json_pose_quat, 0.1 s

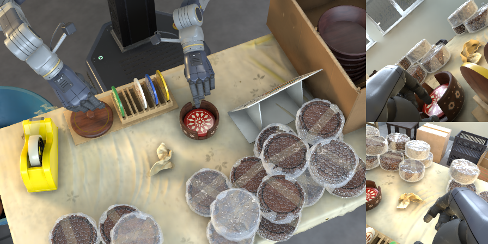R 547 -357 181, -2 46 -89, 100 4 0, 19, tips 15 23 125, 15 71 126, 6 43 75, -10 41 66, -21 39 59. L 599 -93 45, 47 -13 -87, -83 27 -49, 10, tips 15 -29 124, 15 -63 126, 6 -44 72, -10 -41 65, -22 -40 58. Camera 1364 -508 1408, -46 22 -86, 46 89 -2
{"right": {"position": [0.547, -0.357, 0.181], "rotation": [0.170, -0.672, -0.702, -0.162], "gripper": 0.019, "thumb": [0.015, 0.023, 0.125], "index": [0.015, 0.071, 0.126], "middle": [0.006, 0.043, 0.075], "ring": [-0.010, 0.041, 0.066], "little": [-0.021, 0.039, 0.059]}, "left": {"position": [0.599, -0.093, 0.045], "rotation": [0.154, -0.570, 0.783, -0.197], "gripper": 0.010, "thumb": [0.015, -0.029, 0.124], "index": [0.015, -0.063, 0.126], "middle": [0.006, -0.044, 0.072], "ring": [-0.010, -0.041, 0.065], "little": [-0.022, -0.040, 0.058]}}

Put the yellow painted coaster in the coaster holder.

{"right": {"thumb": [0.015, 0.023, 0.124], "middle": [0.006, 0.043, 0.074]}, "left": {"position": [0.594, -0.093, 0.094], "rotation": [0.160, -0.557, 0.793, -0.188], "gripper": 0.009, "thumb": [0.015, -0.030, 0.124], "index": [0.015, -0.064, 0.126], "middle": [0.006, -0.044, 0.074], "ring": [-0.010, -0.040, 0.066], "little": [-0.022, -0.039, 0.059]}}
